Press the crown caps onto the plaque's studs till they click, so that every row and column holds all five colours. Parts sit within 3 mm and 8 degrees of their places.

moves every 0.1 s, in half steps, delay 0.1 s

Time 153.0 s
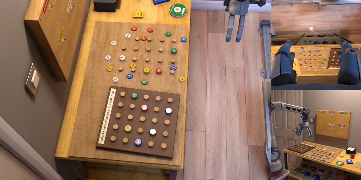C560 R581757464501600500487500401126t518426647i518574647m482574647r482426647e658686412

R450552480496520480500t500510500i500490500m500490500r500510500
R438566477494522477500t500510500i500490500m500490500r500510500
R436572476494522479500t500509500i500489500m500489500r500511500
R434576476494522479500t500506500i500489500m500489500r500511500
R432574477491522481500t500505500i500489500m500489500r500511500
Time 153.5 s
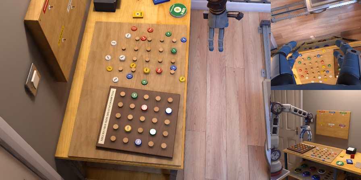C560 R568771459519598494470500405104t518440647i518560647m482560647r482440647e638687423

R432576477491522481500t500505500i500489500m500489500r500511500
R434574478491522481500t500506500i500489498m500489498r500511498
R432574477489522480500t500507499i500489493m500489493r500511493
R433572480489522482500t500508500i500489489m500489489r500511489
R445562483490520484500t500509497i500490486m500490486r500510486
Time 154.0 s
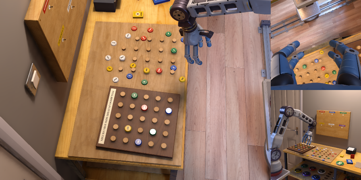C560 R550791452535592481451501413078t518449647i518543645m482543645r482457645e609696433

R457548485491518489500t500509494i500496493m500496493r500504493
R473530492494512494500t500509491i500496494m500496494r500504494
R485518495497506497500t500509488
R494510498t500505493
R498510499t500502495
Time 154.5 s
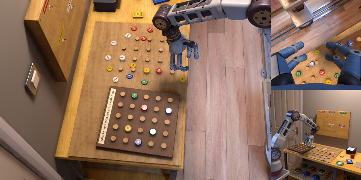C560 R540801449540587470440500420052t518464637i518532631m482532631r482468631e594706438

Rt500502497
Rt500503497
Rt500502502i500495499m500495499r500505499
Rt500499501i500499500m500499500r500501500
Rt500502499i500497499m500497499r500503499
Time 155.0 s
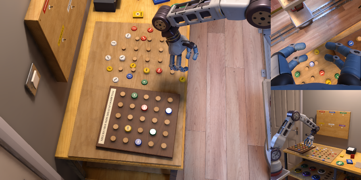C560 R540803449540587470440500420046t518468632i518531630m482531630r482470630e594706438

Rt500501497i500502500m500502500r500498500
Rt500501498
hold
R500506500
R501536498
R501572496498500499500
R502598494
R503602497
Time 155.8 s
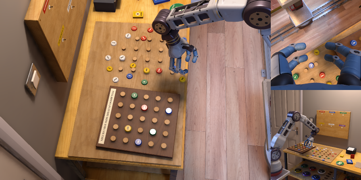C560 R540810448540586470440500420046t518469630i518530630m482530630r482470630e591708439

R503578497
R501544498
R501522498
R500516500
R500508500
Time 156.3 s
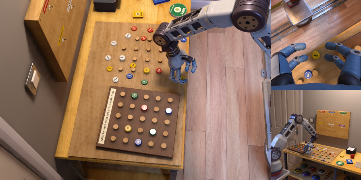C560 R540827448540586469440500420046t518469630i518530630m482530630r482470630e584714442

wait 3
R500500500
hold
hold
R499522502t500502500i500497500m500497500r500503500
R498540501t500506500i500494500m500494500r500506500
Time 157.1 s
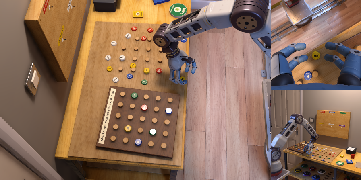C560 R540828448540586470440500420046t518469630i518530630m482530630r482470630e584715442

R499540502t500509500i500490500m500490500r500510500
R500526500t500511500i500489500m500489500r500511500
R500514500t500509500i500490500m500490500r500510500
Rt500507500i500496500m500496500r500504500
Rt500499500i500500501m500499500r500501500
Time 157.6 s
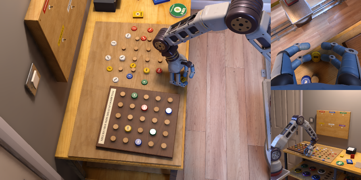C560 R540836448540586469440500420022t518481631i518519630m482520631r482480631e580718443

R500500500t500495499i500498499m500495498r500505498
R500498500t500498498i500492496m500490495r500510495
R500492500t500504496i500486492m500484492r500516492
R500480500m500484491r500516491
R498468499i500493496
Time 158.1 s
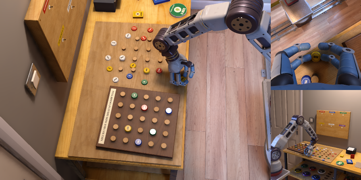C560 R540835448540586470440500420014t518481629i518511627m482520631r482480631e581718443

R490462493i500499500
R481462488
R484476491
hold
hold
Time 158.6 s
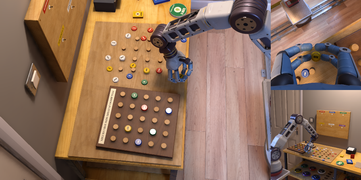C560 R537827446540586470440500420005t518485626i518505624m482520631r482480631e583715441

hold
R485490489
R465482479
R443482466
R429486458
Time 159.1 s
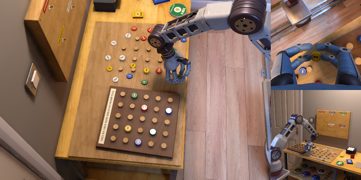C560 R534825444540586470440500420005t518485626i518505624m482520631r482480631e582716440

R415490449
R407494447
R404498444
R406500444
R420502453
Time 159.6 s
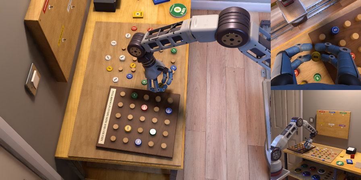C560 R512822431541586470440500420005t518485626i518505624m482520631r482480631e570727433

R438502462
R461506478
R479512487
R493514496
R498512499
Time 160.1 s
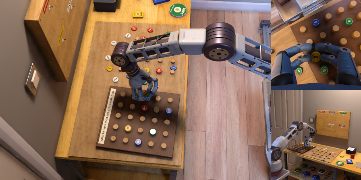C560 R498823423541586470440500420005t518485626i518505624m482520631r482480631e561739430

R500508500
hold
hold
hold
R502510501t500500501i500501501m500485492r500515492
R504520501502500501500t500499502i500506504m500490496r500510496
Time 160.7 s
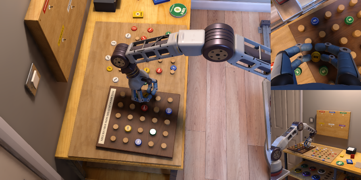C560 R498825422540586469440500420005t518485626i518505624m482520631r482480631e560740429

R502524501t500498504i500511506m500496499r500504499
R500518500i500511506m500498500r500502500
R500510500t500498502i500508503r500503499
hold
Rm500497499r500503499
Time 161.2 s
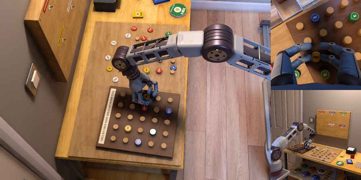C560 R498829423540587470440500420018t518482630i518516630m482520631r482480631e560741429

Rr500504499
Rt500498500i500502500m500498499r500502499
Rt500495500i500505500m500502499r500499499
R500498500m500503499r500498499
R500490500m500503500r500497499
R500482500
R500486500r500499500
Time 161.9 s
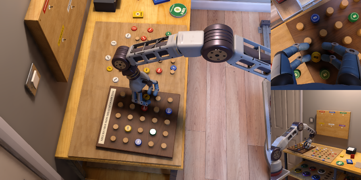C560 R498829423540587470440500420029t518477630i518522630m482522630r482478630e560740429

Rr500499501
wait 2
R498498499t500503500i500498500m500499500r500502500
R498496499t500506500i500495500m500495500r500505500
Rt500505500r500505500
R500498500i500495500m500495500r500505500
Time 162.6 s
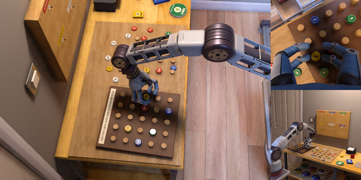C560 R498826422540587470440500420026t518479630i518521630m482522630r482478631e560740429

R500500500t500502500i500495500m500495500r500505500
R500504500t500502500i500495500m500495500r500505500
R500510500t500503500i500495500m500495500r500505500
R500518500t500503500i500495500m500495500r500505500
R500532500t500504500i500495500m500495500r500505500
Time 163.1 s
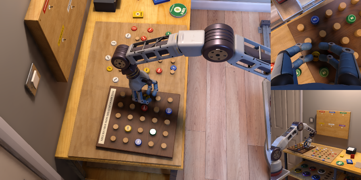C560 R498827422540587470440500420014t518484631i518514631m482514630r482485631e560740429

R502546501t500504500i500495500m500496501r500504501
R502546501t500504500i500495500
Rt500504500i500495500r500502503
Rt500504500i500496500m500498503r500502503
Rt500504500
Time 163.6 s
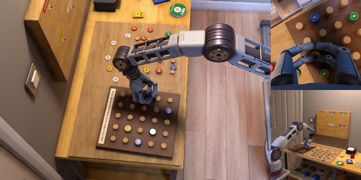C560 R498829422538588471440500420001t518489631i518507631m482511628r482487628e560739429

R502542501496500493500t500504500r500502503
R502528501t500495500i500508500m500503504r500499504
R501502502t500490500i500512500m500508505r500495505
R499482516495502494500t500487499i500514499m500514505r500490505
R496474547495508494500t500487501i500514500m500519504r500484504
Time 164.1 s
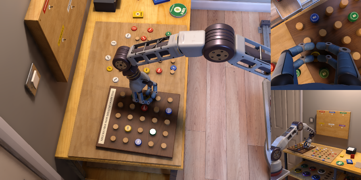C560 R498828422538588472440500420007t518488631i518511631m482511628r482487628e560739429

R493480577497514497500t500488501i500513500m500514500r500486500
R491500598499518498500t500489501i500512500m500510499r500489499
R491514591500516500500m500504499r500495499
R493524563500510500500r500498499
R497522530
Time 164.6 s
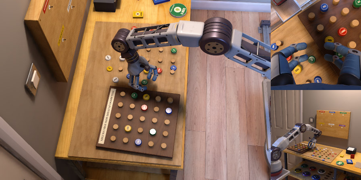C560 R496826441536587466431500427043t518470632i518529631m482531631r482469631e560744440

R498520512t500500499
R499514502
hold
hold
hold
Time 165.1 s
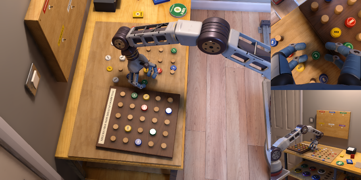C560 R495830445536586465430500428046t518469631i518531631m482531631r482469631e559747443

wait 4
R500514500t500502500i500497500m500496500r500503500
R501528498t500505500i500493500m500493500r500507500
R501530498t500509500i500490500m500490500r500510500
R500520500t500510500i500489500m500489500r500511500
Rt500510500i500490500m500494500r500507500
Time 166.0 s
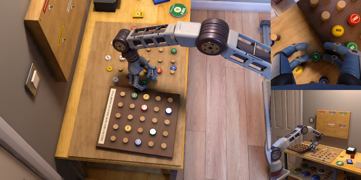C560 R495834445536587465430500428036t518473631i518526631m482525631r482475631e558749443

R500504500t500508500i500495500m500494500r500505500
Rt500498499i500499499m500498499r500501499
R502502501t500494498i500497497m500494497r500506497
R502498501t500498497i500492495m500489494r500511494
R500492500t500505496i500487493m500483491r500516491
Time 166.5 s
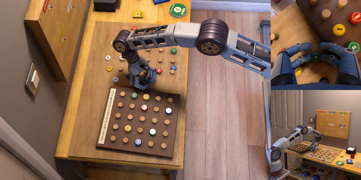C560 R495836445536587465430500428021t518480630i518517630m482520631r482480631e558749443

R500480500r500517491
R499470498i500494497
R492462491500504500500t500501500i500498500
R484462483500508500500i500500501
R488474486500508500500
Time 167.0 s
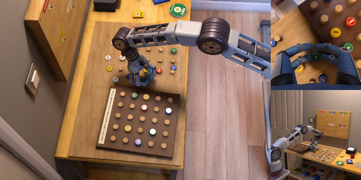C560 R495830444536587465429500429004t518484626i518505623m482520631r482480631e559747443

hold
hold
R500500500
R499498498
R489490488500506500500
R477484474500514500500
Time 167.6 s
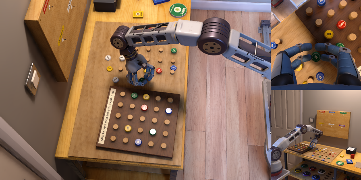C560 R493826442534587464427500432005t518484627i518505624m482520631r482480631e559747442

R461482457500522500500
R450486443500528500500
R443490434500530500500
R439494431500530500500
R436498428500530500500
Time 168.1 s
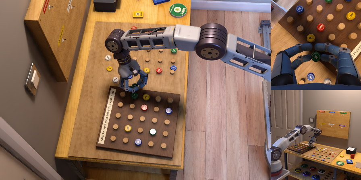C560 R483823430527587458415501447005t518484627i518505624m482520631r482480631e556750437

R438500429499530502500
R447502440499528502500
R460500454499524502500
R473506471500514500500
R484510485500508500500
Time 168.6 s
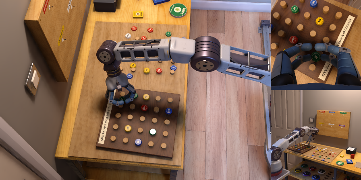C560 R468822414515587452405500470005t518484627i518505624m482520631r482480631e552760431

R493514496
R499512498
R500508500
hold
hold
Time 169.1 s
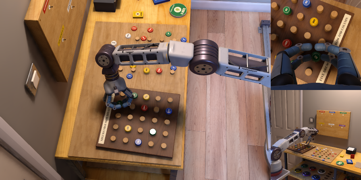C560 R466825412514587452404501473005t518484627i518505624m482520631r482480631e551762430

hold
R503510503
R505520504t500499501i500503502m500487494r500513494
R503522503t500498503i500509505m500493498r500507498
R500518500t500497504i500513506m500498500r500502500
R500512500
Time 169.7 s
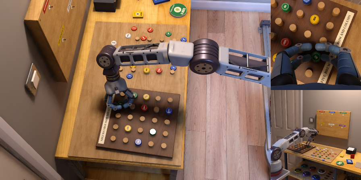C560 R466828412514587452404500473008t518484628i518508626m482520631r482480631e551762430

hold
hold
Rr500502499
R500502500t500499500i500502500m500499499
Rt500496499i500505500m500503499r500498499
R500498500r500497499
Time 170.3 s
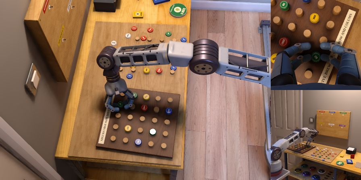C560 R466829412514587452404500473022t518481631i518519630m482520631r482480631e551762430

R500490500t500497500m500504500
R500482500m500502500r500498500
R500486500
R500494500
hold
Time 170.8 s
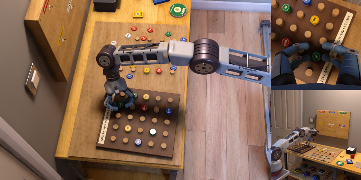C560 R466827412514587452404500473030t518477631i518523631m482524630r482477630e551762430

hold
Rt500504500i500497500m500497500r500503500
R498498499t500506500i500495500m500496500r500504500
Rm500496500r500504500
R500498500t500503500i500495500m500496501r500504501
Rt500502500i500495500m500496501r500504501
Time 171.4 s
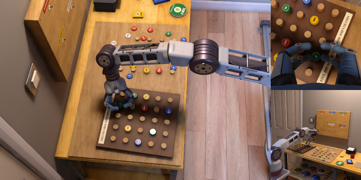C560 R466826412514587452404500473020t518483631i518519630m482520630r482481630e551762430

Ri500495500m500495500r500505500
Rt500503500i500495500m500495500r500505500
R500504500t500503500i500495500m500495500r500505500
R500510500t500503500i500495500m500495500r500505500
R500518500t500504500i500495500m500495500r500505500
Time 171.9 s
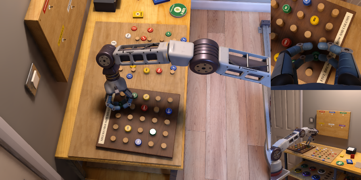C560 R466827412514587452404500473010t518486631i518512631m482513631r482487631e551762430

R500534500t500504500i500495500m500495500r500505500
R500554500t500504500i500495500m500495500r500505500
R502554501t500504500i500496500m500497502
R502552501t500504500r500502503
Rt500505500r500502504
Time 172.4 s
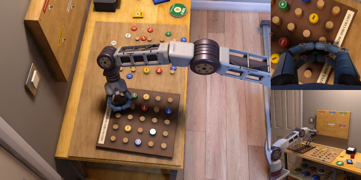C560 R466829412512588453404499473000t518491631i518506631m482508627r482490627e551762430

hold
R504544501t500497499i500505499m500503504r500500504
R504518501t500492499i500508499m500507504r500496504
R505490504t500489500i500510499m500512505r500491505
R507478519t500488501i500512500m500518505r500485505
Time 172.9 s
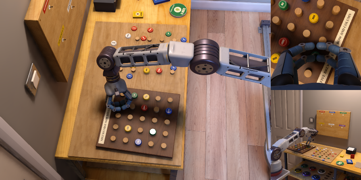C560 R466828412513588454404500474006t518488631i518511631m482509628r482490628e551761429

R508472534494502498500t500489499i500512500m500519502r500483502
R512478556496504499500t500489499i500512500m500512499
R515482574498504501500t500490499i500511500m500508499r500491499
R519488587500504500500t500493500i500508500r500495499
R520494594500506500500
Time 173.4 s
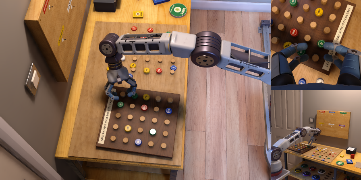C560 R469823426512586451403500476040t518471631i518528631m482530631r482471631e553758436

R521504596500506500500
R521510594500506500500
R519518581
R514522563500504500500
R509526540
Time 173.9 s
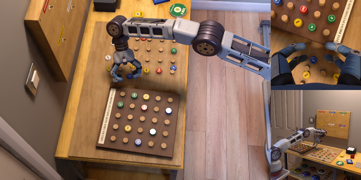C560 R474825449510586451402500480046t518469631i518531631m482531631r482469631e556758449

R504526520
R502522507
R501516502
hold
R498504499
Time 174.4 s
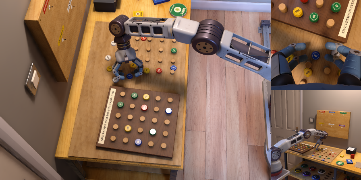C560 R475830453509586450402500481046t518469631i518531631m482531631r482469631e557761452

hold
hold
R502514501i500498500m500498500r500502500
R502528501t500503500i500495500m500494500r500506500
R502530501t500507500i500491500m500491500r500509500
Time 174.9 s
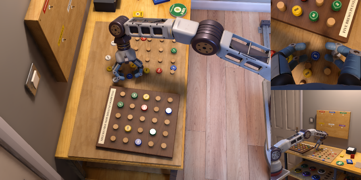C560 R475832453509586451402500481045t518469631i518530631m482530631r482470631e556761452

R501520498t500510500i500489500m500489500r500511500
Rt500511500i500489500m500489500r500511500
R500504500t500509500i500495500m500495500r500505500
Rt500506500i500495500
R502504501501500498500t500494499i500497498m500496498r500504498
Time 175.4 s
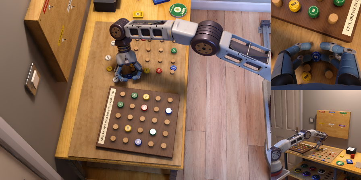C560 R475835453509586451402500481019t518483631i518518631m482520631r482480631e556762452

R500500500t500496498i500492496m500490495r500510495
R500494500t500501496i500488493m500485492r500515492
R500482500t500505496i500489494m500483491r500516491
R502468499i500493496
R509460490t500501499i500498499
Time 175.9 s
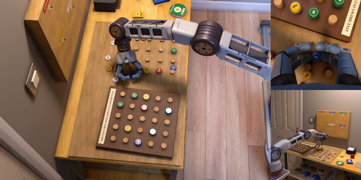C560 R475833453510587451402500481006t518483627i518506624m482520631r482480631e556762452

R515460484
R512474487t500500501i500501501
hold
hold
hold
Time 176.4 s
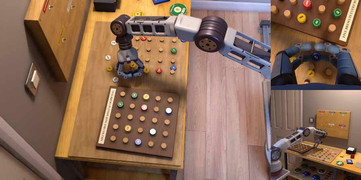C560 R478827451510587451402500481005t518484627i518505624m482520631r482480631e559754450

hold
R512490487
R528482471
R544476453
R555484442
R567486432
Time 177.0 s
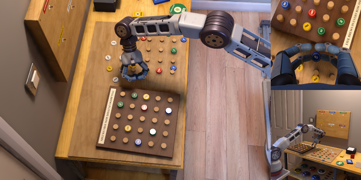C560 R486823442509586451402500482005t518484627i518505624m482520631r482480631e565739445

R572492428
R573496424
R573498426
R563498436
R549500450
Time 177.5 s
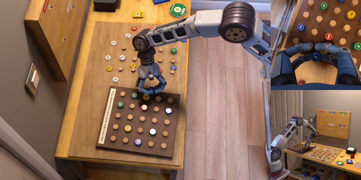C560 R503822424509587451402500482005t518484627i518505624m482520631r482480631e575722437

R530506469
R517510484
R506512494
R501512498
R500510500
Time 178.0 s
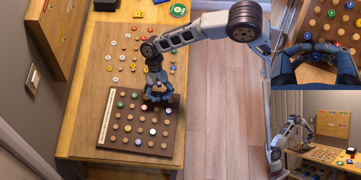C560 R508824418510587451402500482005t518484627i518505624m482520631r482480631e579717433

hold
R500500500
hold
R498502499
R498510499t500500501i500503502m500487494r500513494
R498518499t500498502i500509504m500494497r500506497
R498520499t500498503i500513505m500498499r500502499
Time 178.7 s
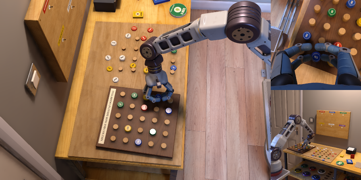C560 R508826418510587451402501481006t518484627i518506625m482520631r482480631e578718433

R498518499t500498503i500511505m500499500r500501500
Ri500507503
R500504500r500501499
Rm500498499r500502499
hold
